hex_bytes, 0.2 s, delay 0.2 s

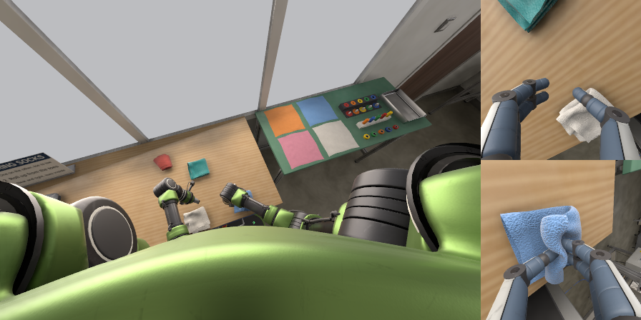R 13 972 171, 54 84 6, 83 -54 10, 2, tips 0 -11 144, 12 8 147, -12 8 147. L -281 929 179, -6 99 16, 89 12 -44, 36, tips 0 27 145, 12 -26 146, -12 -26 146. Base. Head -5 66. Camera 1821, 0 91 41, 100 0 0

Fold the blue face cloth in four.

8017FD7FE800800800FFF8008008008008008008008008007FE7FA803800800800B71800800800800800800800800800800800800800800
